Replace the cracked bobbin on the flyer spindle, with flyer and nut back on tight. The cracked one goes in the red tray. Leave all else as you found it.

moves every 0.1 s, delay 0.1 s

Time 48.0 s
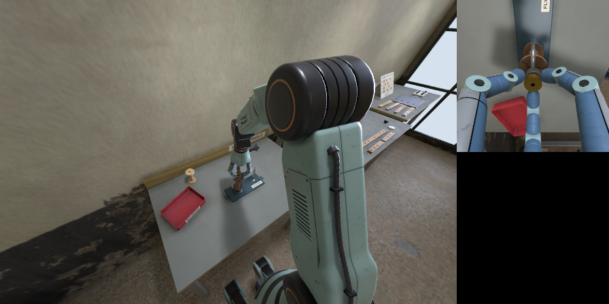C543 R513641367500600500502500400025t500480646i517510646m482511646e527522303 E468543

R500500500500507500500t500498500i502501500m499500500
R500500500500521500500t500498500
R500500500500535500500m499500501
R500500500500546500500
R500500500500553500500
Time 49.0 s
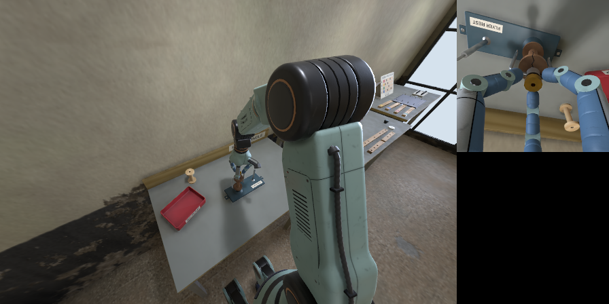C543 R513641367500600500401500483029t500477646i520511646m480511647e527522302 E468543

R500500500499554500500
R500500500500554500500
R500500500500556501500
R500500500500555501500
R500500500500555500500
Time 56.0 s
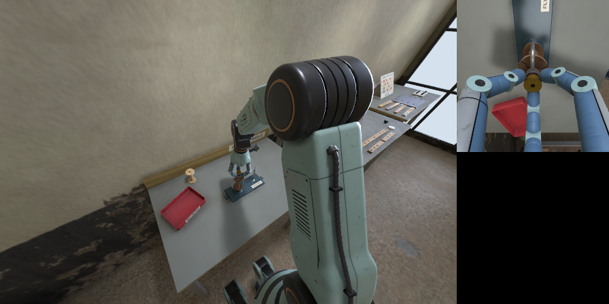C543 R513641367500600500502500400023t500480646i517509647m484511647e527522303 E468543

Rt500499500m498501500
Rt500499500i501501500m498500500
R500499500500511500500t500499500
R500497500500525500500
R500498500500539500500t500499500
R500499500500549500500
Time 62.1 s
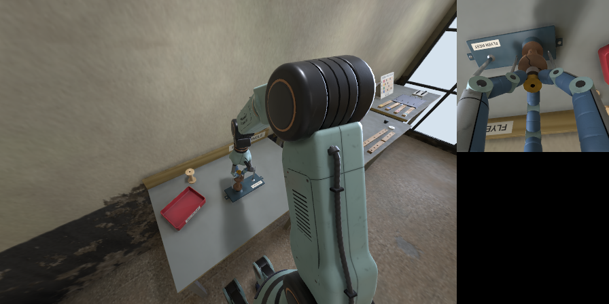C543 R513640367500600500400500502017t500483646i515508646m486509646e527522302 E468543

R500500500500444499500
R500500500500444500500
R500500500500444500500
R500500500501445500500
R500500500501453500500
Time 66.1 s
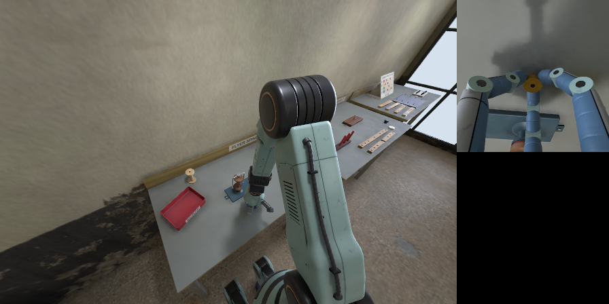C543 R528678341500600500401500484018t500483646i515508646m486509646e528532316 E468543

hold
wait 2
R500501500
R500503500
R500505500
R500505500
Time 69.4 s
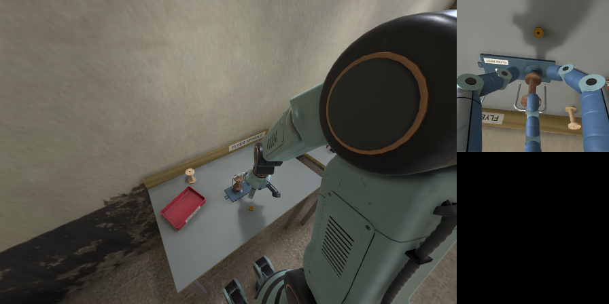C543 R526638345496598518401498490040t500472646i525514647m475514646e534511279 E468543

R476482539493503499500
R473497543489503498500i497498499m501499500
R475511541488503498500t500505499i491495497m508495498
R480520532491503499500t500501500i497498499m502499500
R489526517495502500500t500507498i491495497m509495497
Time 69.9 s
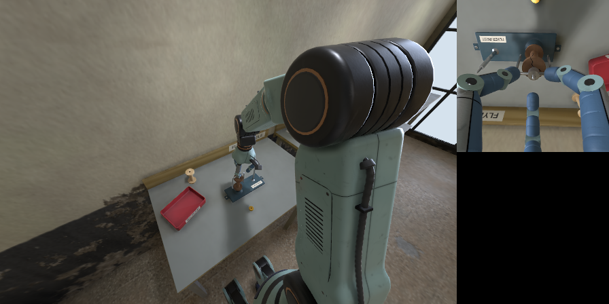C543 R514634365500600502400500496033t500474646i520512646m479512646e530517293 E468543

R497526505t500499501i504502501m498501501
R500521500
R501515499m495503502
hold
R500501500
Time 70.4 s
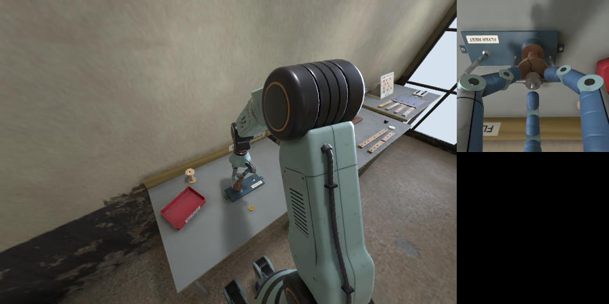C543 R513645367500600499400500497035t500474647i522513646m478513646e527524305 E468543

hold
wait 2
R500500499t500505500i497498501m504497500
hold
Rt500505500i496498500m505497500
Rt500505500i495497500m505498500
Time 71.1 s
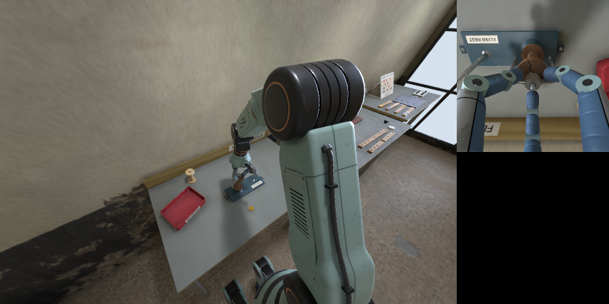C543 R513645367500600500400500497030t500478647i521512647m480511647e527524305 E468543

Rt500505500i495497500m505498500
Rt500505500i495497500m505497500
Rt500503500i495497500m505497500
Rt500500499i494497500m501499500
Rt500499499i494497499
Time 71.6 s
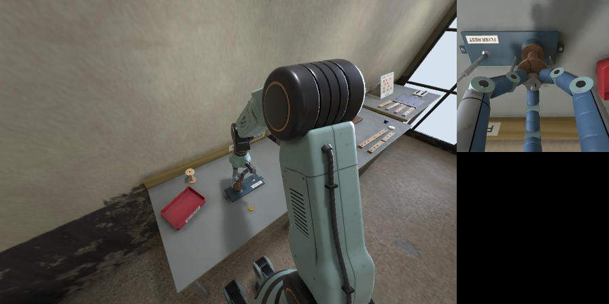C543 R513645367500600500400500497019t500483647i516509648m485509648e527524304 E468543

Ri493496499
Rt500504498i494497496m507497497
Rt500510496i487493492m514493493
Rt500515493i480489487m520489488
Rt500513494i482490489m519490489
Rt500510496i485492492m515492492
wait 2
R500491500
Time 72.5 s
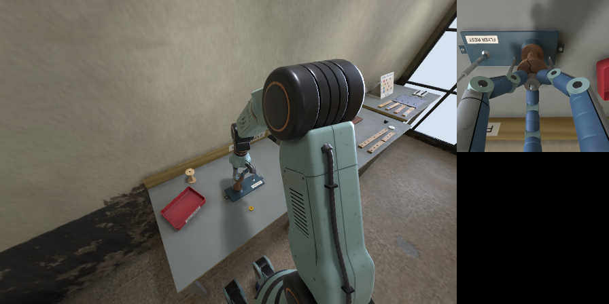C543 R513645367500600500400500497015t500484646i513507647m486508647e527524305 E468543

R500483500
R501478499
R504479495t500512494i483492490m517490490
R513486485t500513494i481491489m519489489
R523495478t500515493i480490488m521488488
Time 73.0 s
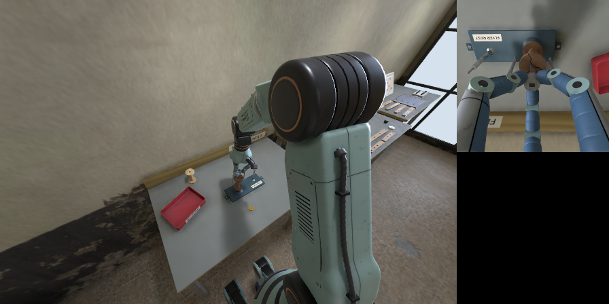C543 R513636366500600500400500497015t500484646i513507647m486508647e528520299 E468543

R534503492
R541508513t500514493
R542511528m521488487
R538512534
R522511537
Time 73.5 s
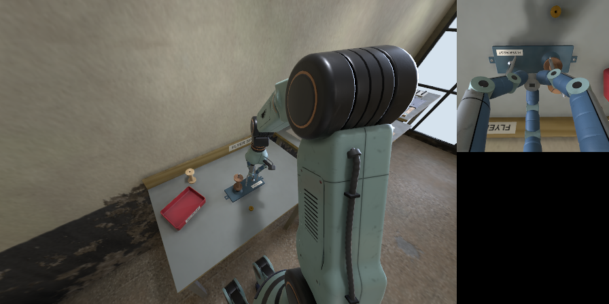C543 R532638367499600500400499497015t500484646i512507647m486508647e534520300 E468543

R507510539501499499500
R497508531
R493504519
R494501509
hold
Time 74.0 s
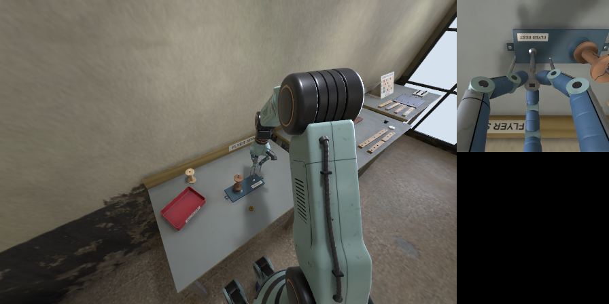C543 R536643384500600500400500497015t500484646i512507647m486508647e535529314 E468543

hold
hold
R500501500
R500503500
R500505499
R500506499
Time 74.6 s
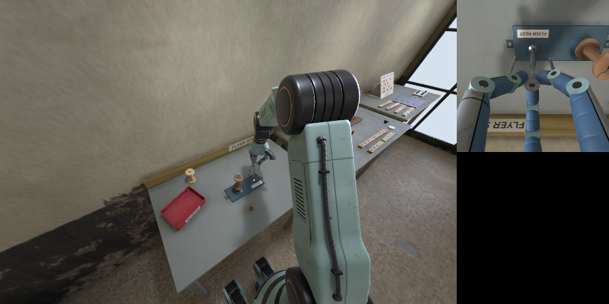C543 R536644385500600500400500497015t500484646i512507647m486508647e535529314 E468543

R500506499
R500505500
R500505500
R500506500
R500506500
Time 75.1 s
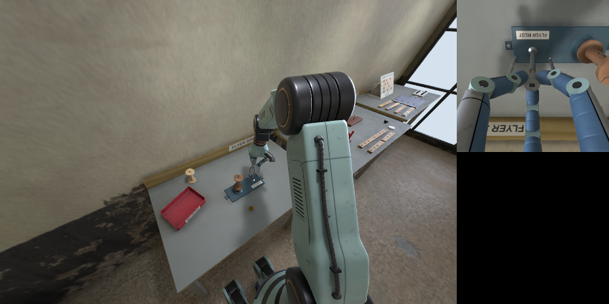C543 R536647384500600500400500497015t500484646i512507647m486508647e535531316 E468543

R500505500
R500505500
R500505500i481491489
R500505500
R500505500
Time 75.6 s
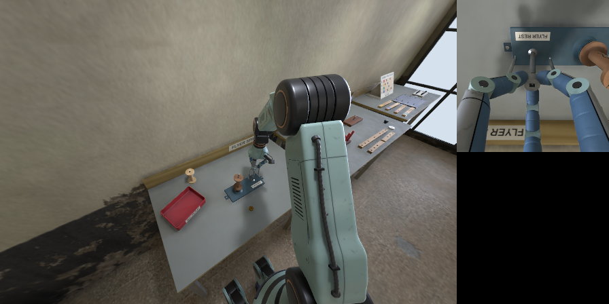C543 R536650384500600500400500497015t500484646i512507647m486508647e535532317 E468543

R500506500
R500505500
R500503500
hold
R500500500
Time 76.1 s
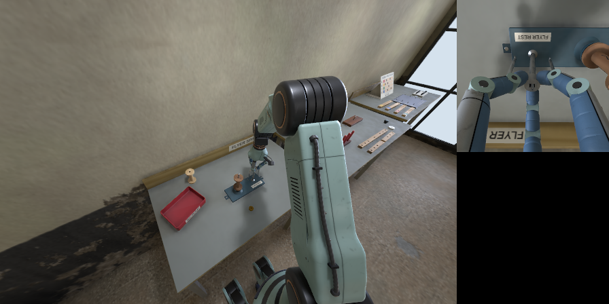C543 R536652384500600500400500497015t500484646i512507647m486508647e535533318 E468543

hold
hold
Rt500515492m522489486
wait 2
Rt500512494i484492491m519490489
Rt500505498i493497497m508496496
Rt500499500i501500500m499500500
Rt500497500i502501500m498501500
Rt500495500i504502500m496502500
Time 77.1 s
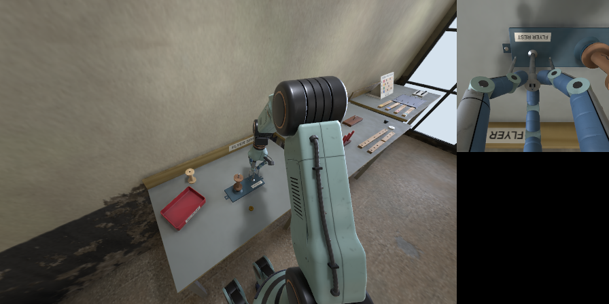C543 R536652384500600500400500497017t500484646i513508647m485509647e535533318 E468543

Rt500491500i509506499m492504499
Rt500491500i509506499m493504499
Rt500496501i506504500m496502500
Ri502501500m499501500
R500492499
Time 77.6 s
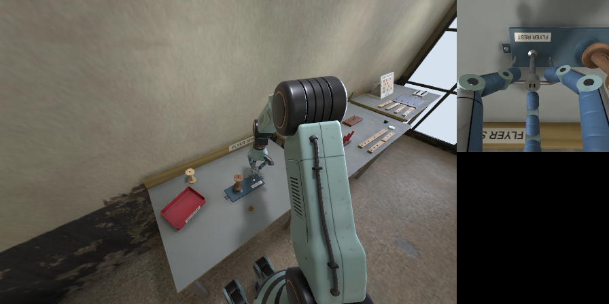C543 R536652384500600500400500497036t500474646i522513646m478513646e535533318 E468543

R500482499t500496500i503501500m497502500
R499469499t500490500i508505500m492505500
R497459498t500497500i502501500m498501500
R485463489t500489500i510506500m490506500
R471475478
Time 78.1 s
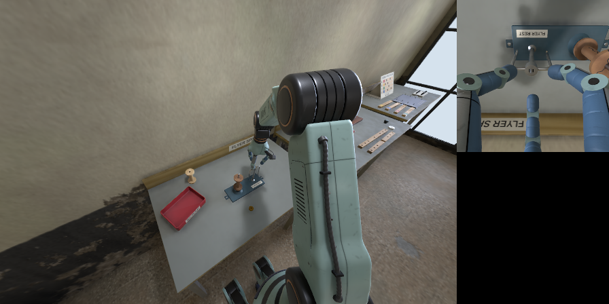C543 R535640384500600501400500497047t500468647i527516647m473516647e535528312 E468543

R461487471
R459495470
R466511474
R474527481
R485534489
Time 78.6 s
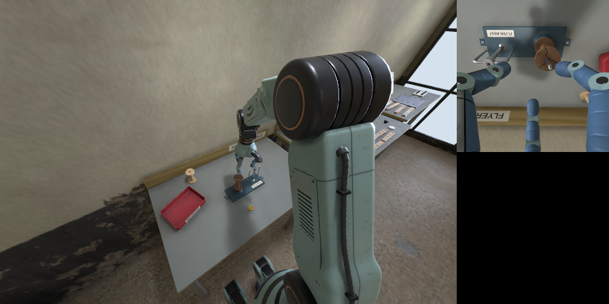C543 R517634370501600501400501497064t500460647i535520647m465520647e529521301 E468543

R494532496
R499525500
R501519500
R501512500
hold
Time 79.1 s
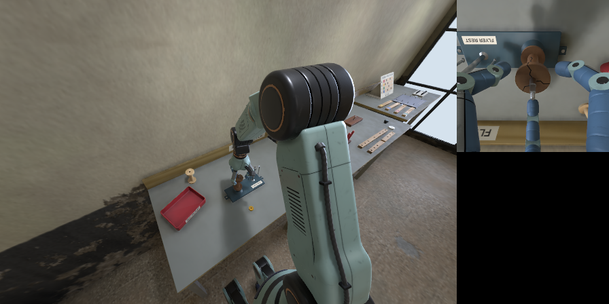C543 R513650367500600500400500497064t500460647i535520647m465520647e526526307 E468543

R500500500
hold
Rt500504500i497498500m503498500
Rt500506500i495497500m505497500
hold
Rt500506500i495497500m505497500
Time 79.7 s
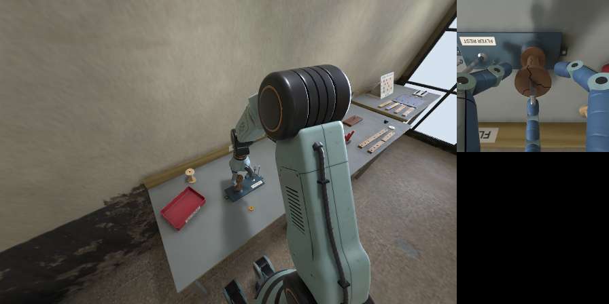C543 R513651367500600500400500497059t500463647i533519647m467519647e526526308 E468543

Rt500506500i495497500m505497500
Rt500506500m505497500
Rt500506500i495497500m505497500
Rt500501500i499500500m502499500
Rt500506497i493496497m507496497
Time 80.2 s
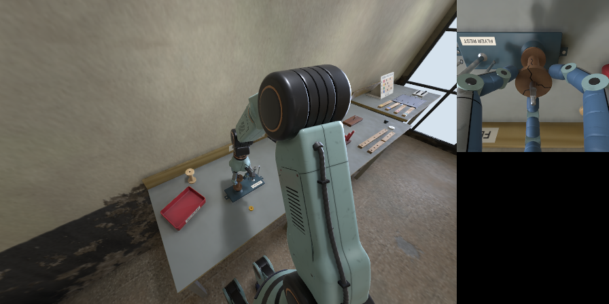C543 R513651367500600500400500497046t500470648i527516647m473515647e526526308 E468543

Rt500512495i485492494m514492494
Rt500517493i479488490m520488490
Ri480488491m519489491
hold
Rm519491492
hold
R500499500
R500492500
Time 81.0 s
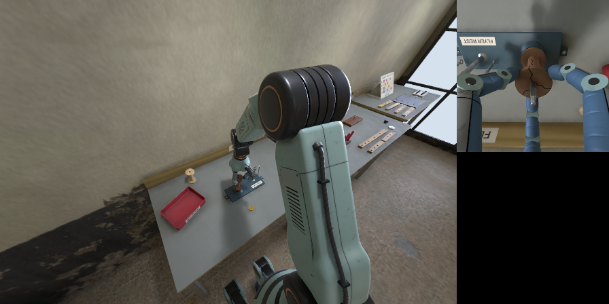C543 R513651367500600500400500497042t500472646i526515646m474514646e526526308 E468543

R500482500
R500472500
R500466500
R500463499
R499462500
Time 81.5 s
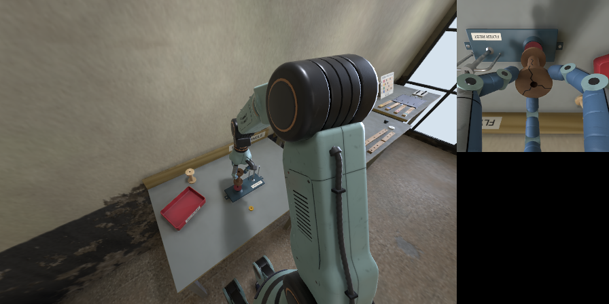C543 R513638367500600501400500497042t500472646i526515646m475514646e527522302 E468543

R499463500
R499464499
R495466498501499501500m520491492
R487468496503497502500
R474480490506494503500
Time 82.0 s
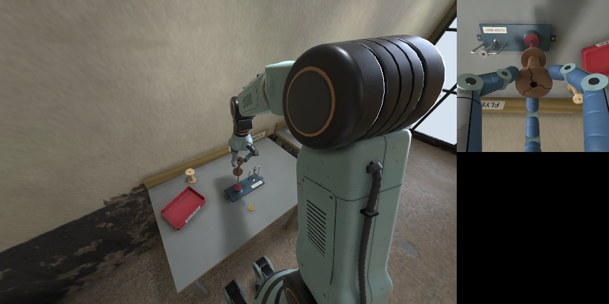C543 R511618367499600502400499495042t500472646i526515646m475514646e530516291 E468543

R461493485510490505500
R454500482512488506500
R452502481512488507500
R451504481511488506500
R450507482508488504500
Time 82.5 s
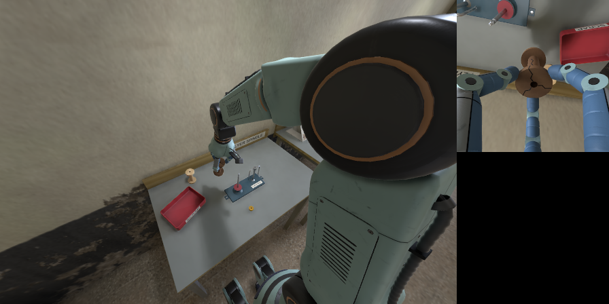C543 R488615359488597520403493476042t500472646i526515646m475514646e531512280 E468543

R451511482504488502500
R452515483501488500500
R451518484497489497500
R453521485494490495500
R455526485492490493500
